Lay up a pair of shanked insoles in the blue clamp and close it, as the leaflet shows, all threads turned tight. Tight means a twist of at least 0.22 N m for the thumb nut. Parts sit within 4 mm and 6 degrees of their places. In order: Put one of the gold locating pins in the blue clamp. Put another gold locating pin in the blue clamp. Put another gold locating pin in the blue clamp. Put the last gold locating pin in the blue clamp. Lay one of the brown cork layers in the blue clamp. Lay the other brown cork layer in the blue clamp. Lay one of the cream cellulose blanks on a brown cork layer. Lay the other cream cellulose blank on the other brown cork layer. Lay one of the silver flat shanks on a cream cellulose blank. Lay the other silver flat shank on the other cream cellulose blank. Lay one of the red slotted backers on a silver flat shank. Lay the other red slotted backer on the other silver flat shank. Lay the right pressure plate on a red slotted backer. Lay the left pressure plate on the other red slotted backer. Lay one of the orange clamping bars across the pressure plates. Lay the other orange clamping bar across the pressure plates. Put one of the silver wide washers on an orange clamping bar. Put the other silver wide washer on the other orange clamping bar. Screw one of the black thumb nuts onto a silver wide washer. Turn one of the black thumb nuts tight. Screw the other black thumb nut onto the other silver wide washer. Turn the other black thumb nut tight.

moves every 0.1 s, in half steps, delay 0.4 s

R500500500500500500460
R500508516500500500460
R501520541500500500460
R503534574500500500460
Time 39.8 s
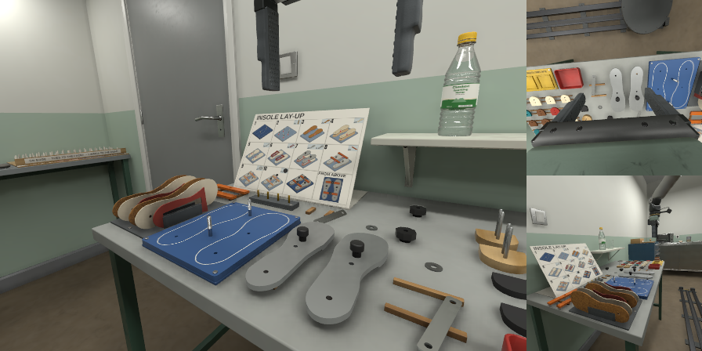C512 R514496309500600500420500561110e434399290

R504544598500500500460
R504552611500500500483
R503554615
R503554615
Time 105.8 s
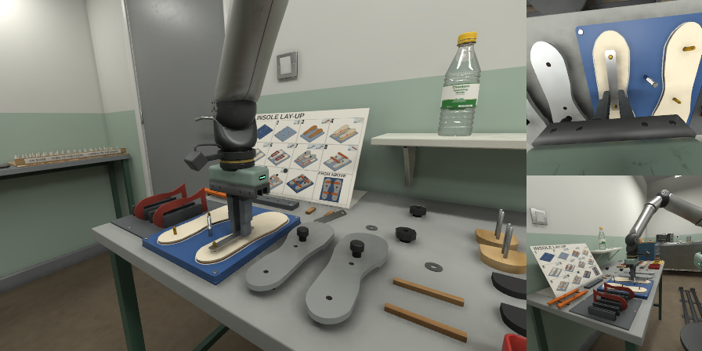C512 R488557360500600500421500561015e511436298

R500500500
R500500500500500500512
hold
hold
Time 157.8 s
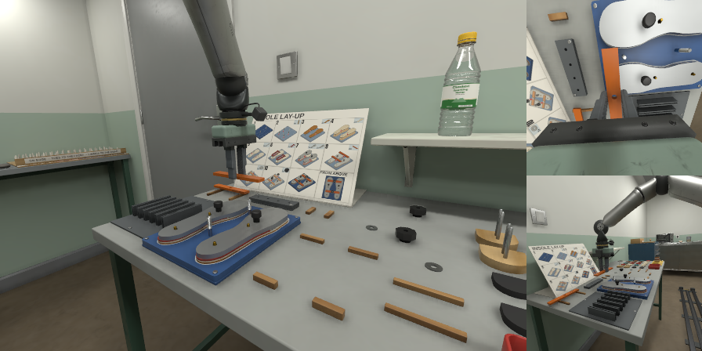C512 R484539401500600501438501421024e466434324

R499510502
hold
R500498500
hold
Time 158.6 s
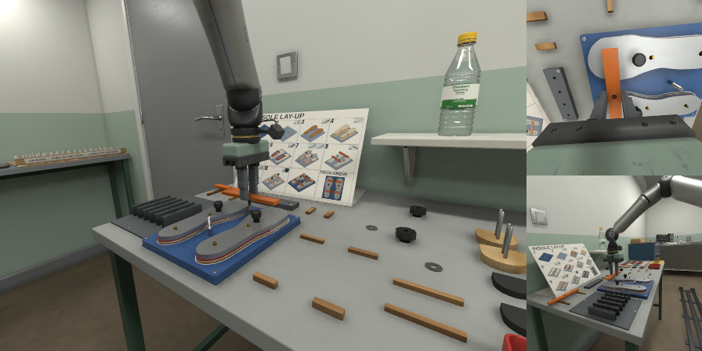C512 R491548389500600501440501420024e471436317

R500524500
R500524500
R500516500
R500510500
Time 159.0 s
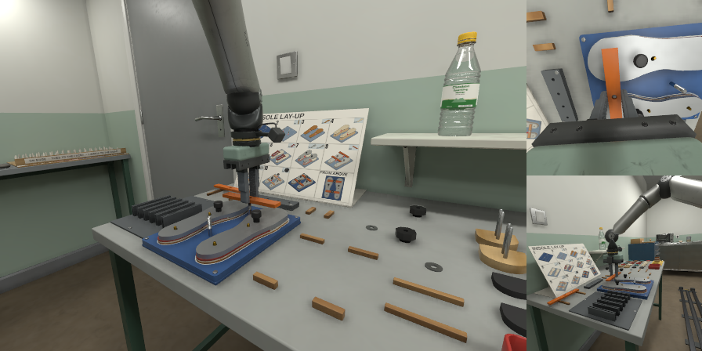C512 R491550389500600501440501420024e471437318

hold
hold
R500502500498502499511
hold
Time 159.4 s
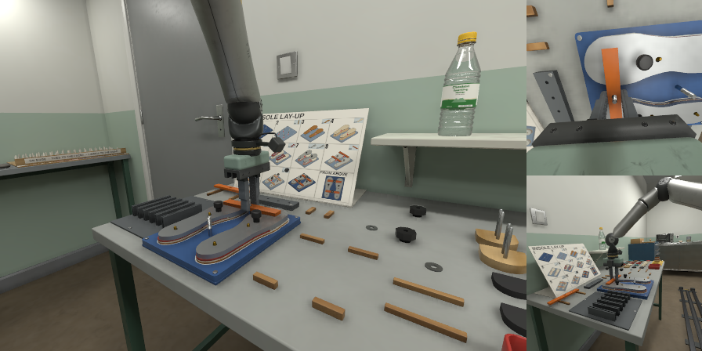C512 R491555389500600501440501420024e472439320

R500502500500500500500
hold
R498496499
R499474502
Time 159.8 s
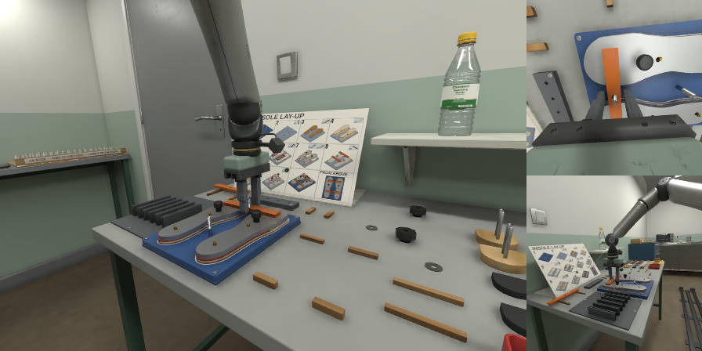C512 R491555389501600500439501421035e472440321

R498448506
R491428531
R483426560500502500500
R475450590500504500500
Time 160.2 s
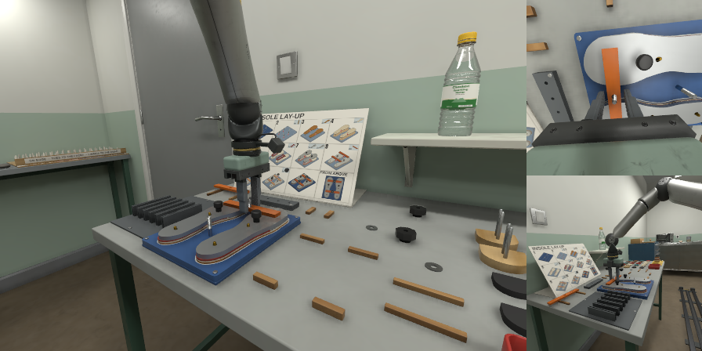C512 R491555389501600500439501421035e472439321

R468482608500504500500
R465498618500504500500e485550583
R464500620500504500500
R465500618
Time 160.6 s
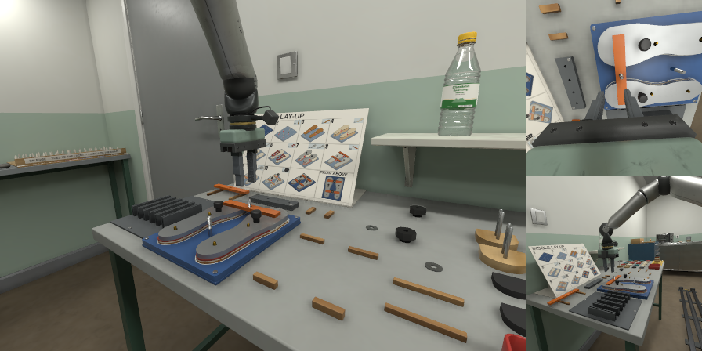C512 R488540398501600501438501421035e468434322

R465502618500504500500
R467504616
R469510613500504500500
R474540594
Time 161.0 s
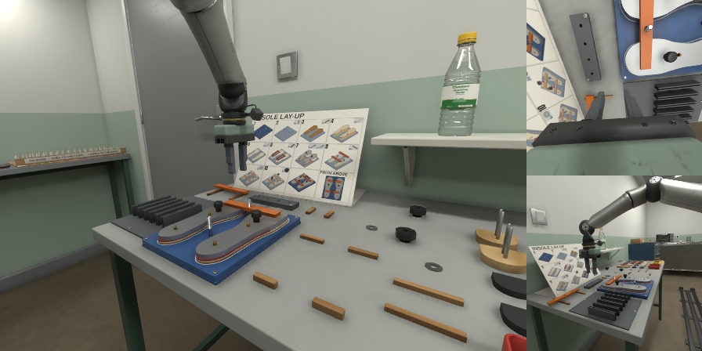C512 R480539424500600500436500423035e464444339

R481570569503502500500
R491574537
R500560513
R503532502
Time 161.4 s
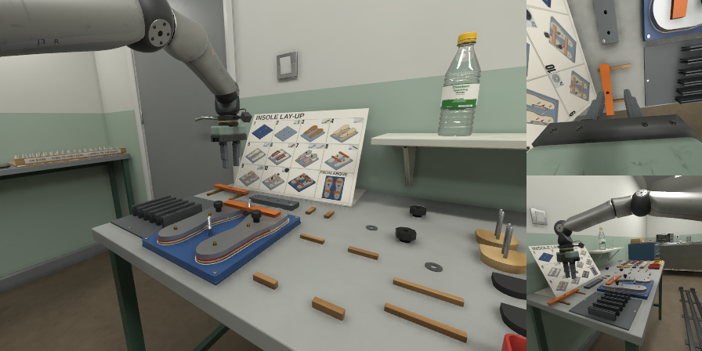C512 R473541449500600499434499425035e452462360

hold
hold
hold
hold
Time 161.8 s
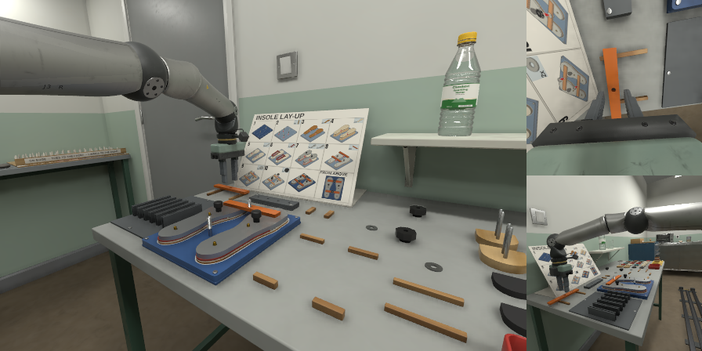C512 R471555455500600500434500425035e444480370

hold
R500514500
R500528500
R500530500
R502520501
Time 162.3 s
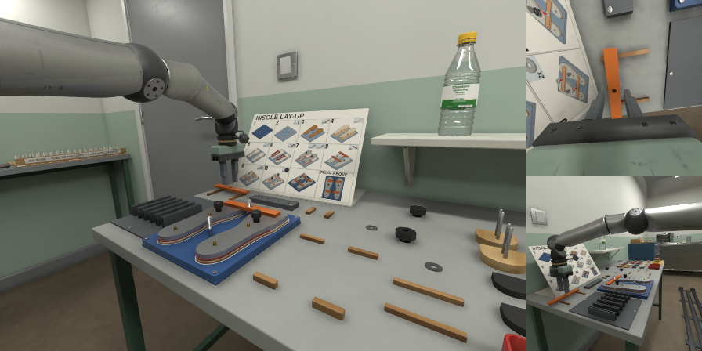C512 R471555455500600500434500425035e444481370

R502510501
hold
hold
hold
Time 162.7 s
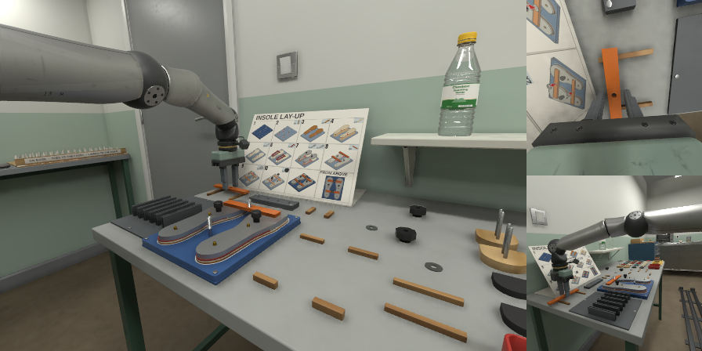C512 R471560455500600500434500425035e443484371

R500500500502500501465
hold
hold
hold
R498488499
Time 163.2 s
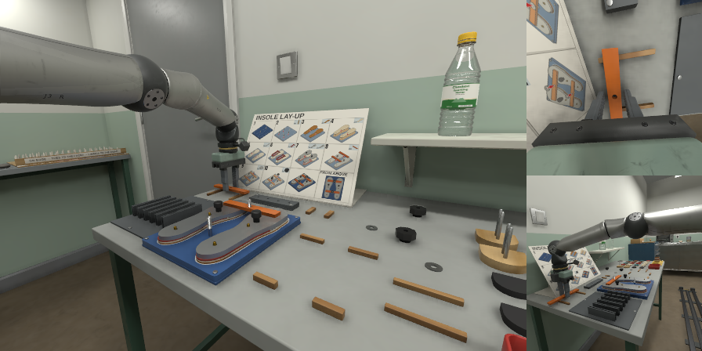C512 R471561455500600501434500425035e443485371

R498466499
R501432496
R501404488
R501408470e534410463
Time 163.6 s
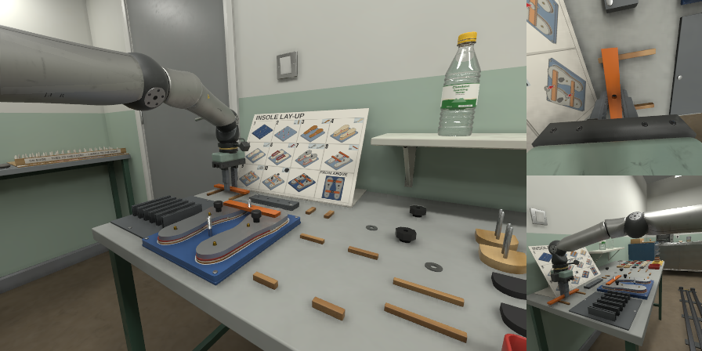C512 R471561455499600501434500425024e444485370

R500438442500498500500e550398440
R499464420e554400425
R499478402499498502500
R498492389497498500500
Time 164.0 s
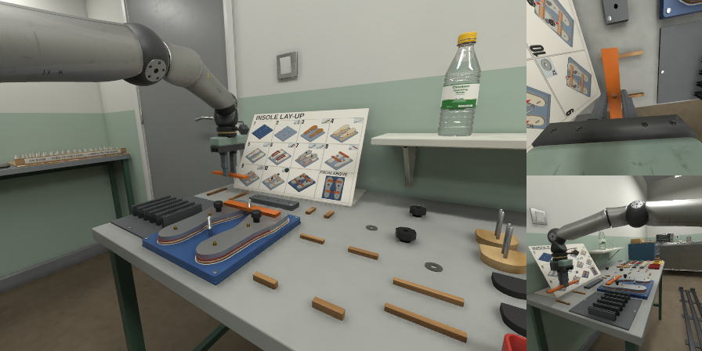C512 R471545453500600501434501425024e446474368

R499500382498496499500
R499500379
R500498380499498502500
R499500382499498502500
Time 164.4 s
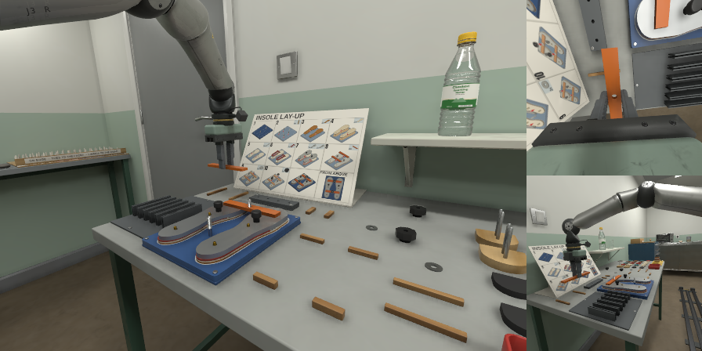C512 R471539435500600501435501424024e457452352

R499500382
R499498382500496500500e499450420
R501498383e495454419
R501500383e488458424
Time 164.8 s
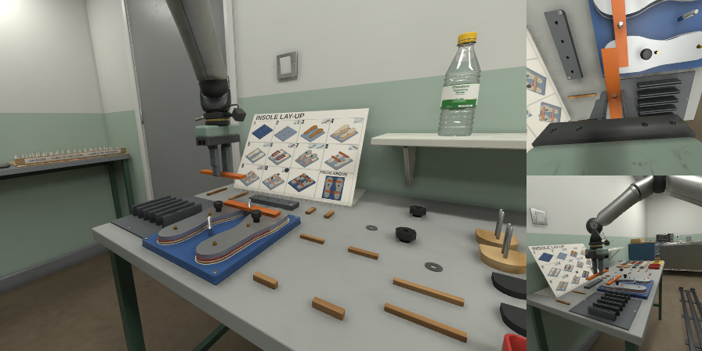C512 R471539408500600501436501423024e461435333

R500510388497498500500
R501522396498496499500
R501536432500498500500
R500544472
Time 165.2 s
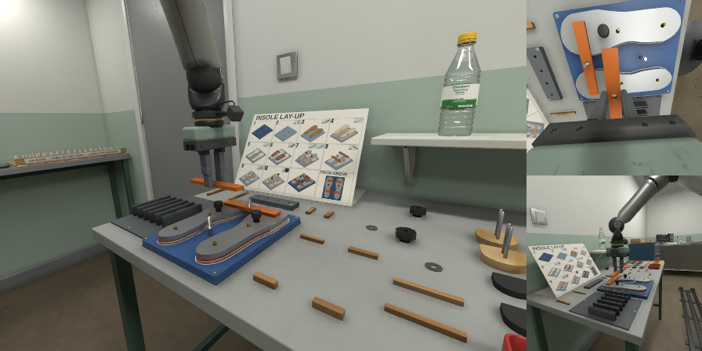C512 R472539382501600501438501422024e461423315

R501532496
R500510500
hold
hold
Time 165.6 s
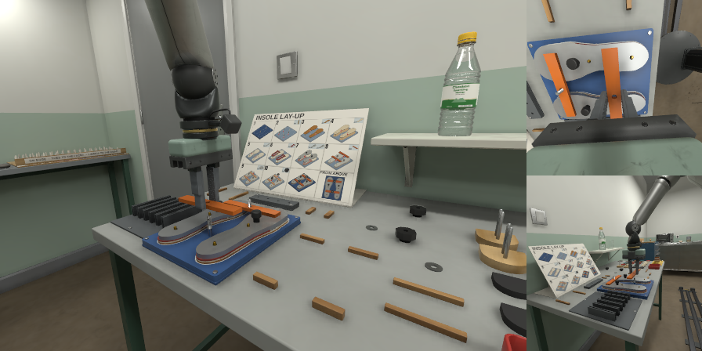C512 R472545364501600501439501421024e459418305

R502502501499500502500
R502506501500498503500
R500510503
R500510500
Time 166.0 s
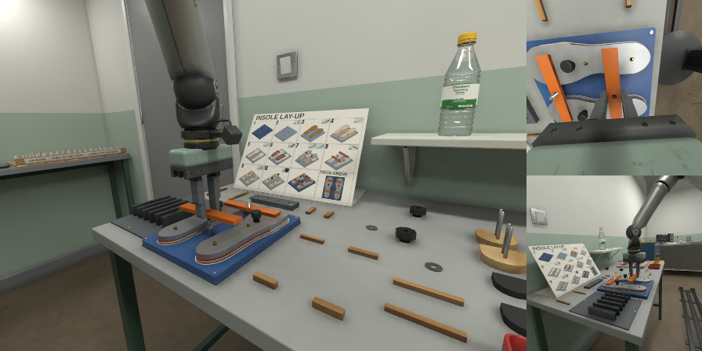C512 R472548364501600501439501421024e461420306

R500514500
R500518500
R500520500
R500518500
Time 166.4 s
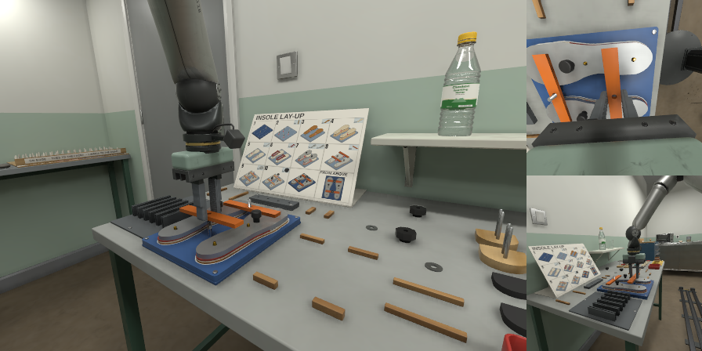C512 R472550364499600501440500420024e462421306

R500514500
R500508500
R500502500
hold
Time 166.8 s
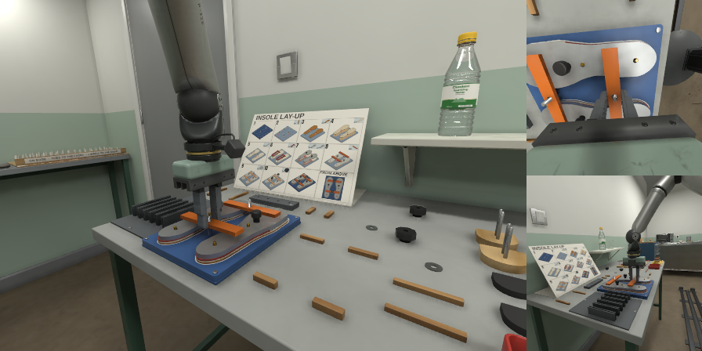C512 R472554364499600501440500420024e463423309

hold
R500498500
hold
hold
hold
R500500500500500500511
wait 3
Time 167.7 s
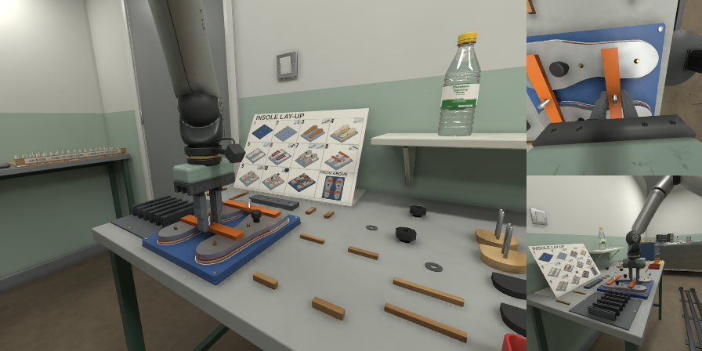C512 R472555364499600501440500420024e464424310

R500490500
R501466498
R515442494500504500500
R545426485499508502500
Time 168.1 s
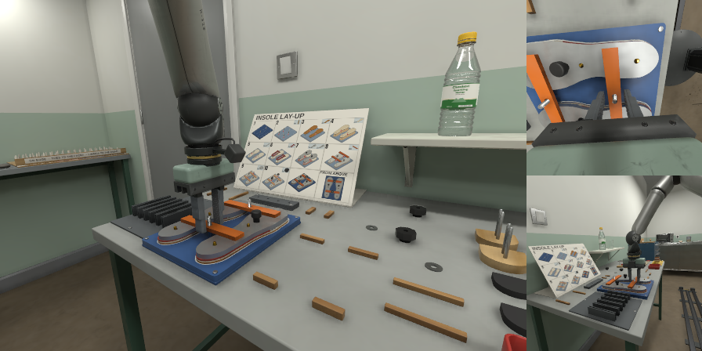C512 R472555364499600501440500420035e464424310

R579434478499512502500
R605464471500516500500
R619490466500518500500
R624500463500520500500
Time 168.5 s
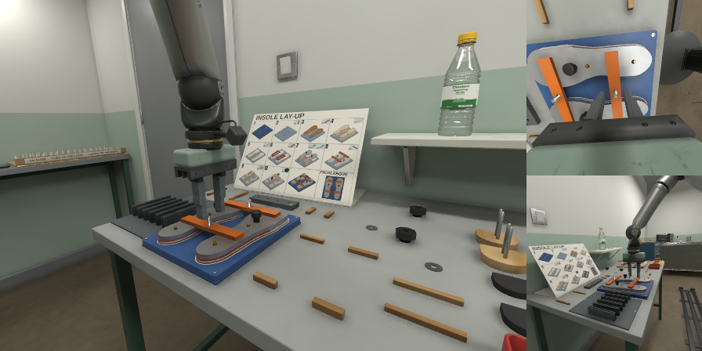C512 R474546363499600501438500421035e462420306

R621502463498520499500e541542474
R624502463498520499500
R624500463500520500500
R623500464501520498500
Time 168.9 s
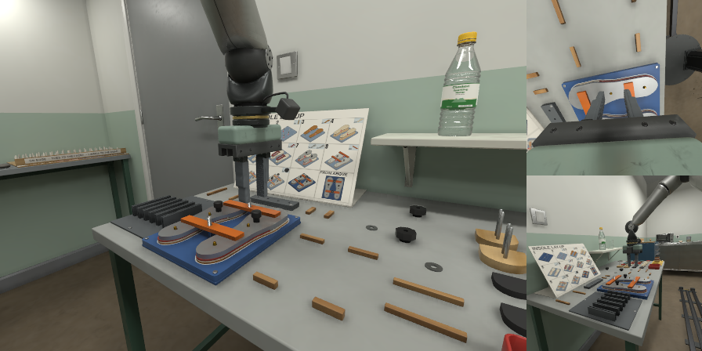C512 R498539357499600501429500430035e464421296

R623500464500520497500
R623502464498520499500
R623504464498520499500
R620512465500520497500
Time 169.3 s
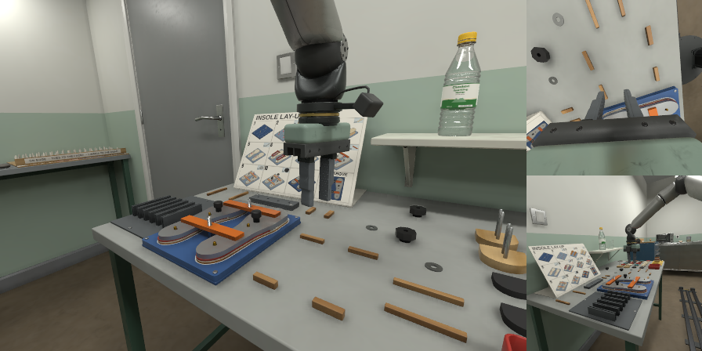C512 R525539349499600500419499441035e473431291

R606530469500516497500
R576562478501510498500
R541582489501506498500
R517576495
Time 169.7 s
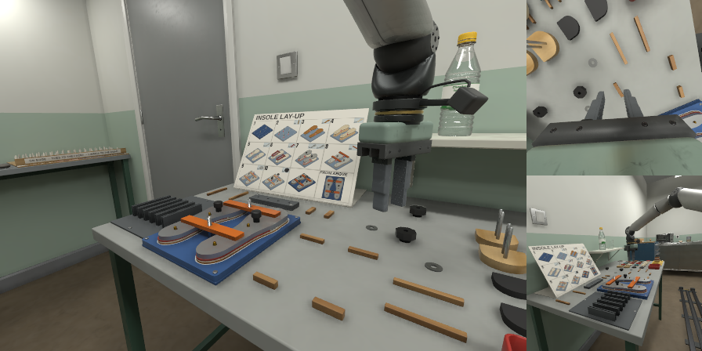C512 R552539341499600500411499455035e482445292

R503554502
R500526503498500499500
hold
hold
